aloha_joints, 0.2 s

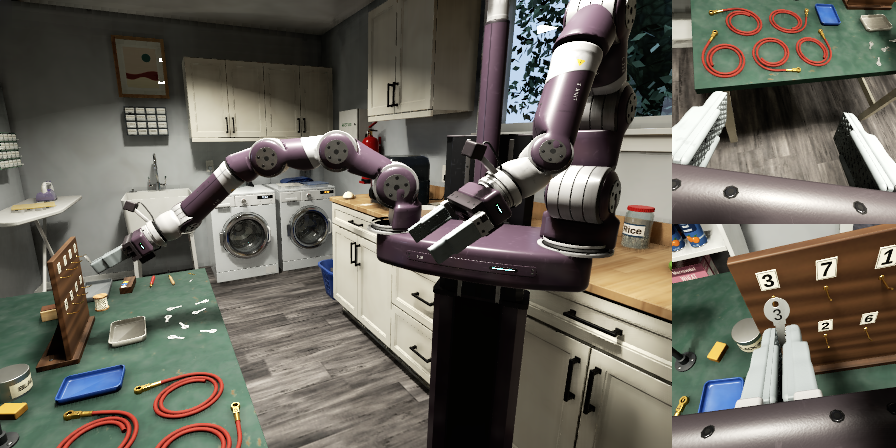R joints 65 59 23 48 112 28 52, 447 -787 1040, 73 -53 -43, -59 -81 -1, 7. L joints -22 -13 26 140 -54 -35 -152, 332 -36 1164, 44 -68 -58, -83 -56 3, 94. Torso joints 796. Base. Camera 902 110 1328, -85 -47 -23, -48 88 -1
[-0.387, -0.228, 0.455, 2.452, -0.936, -0.616, -2.649, 1.00, 1.135, 1.034, 0.404, 0.832, 1.951, 0.493, 0.915, 0.07, 0.796, 0.000, 0.000, 0.000]

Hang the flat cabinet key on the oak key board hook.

[-0.387, -0.228, 0.456, 2.452, -0.936, -0.616, -2.650, 1.00, 1.114, 1.144, 0.393, 0.722, 2.018, 0.497, 0.869, 0.04, 0.796, 0.000, 0.000, 0.000]
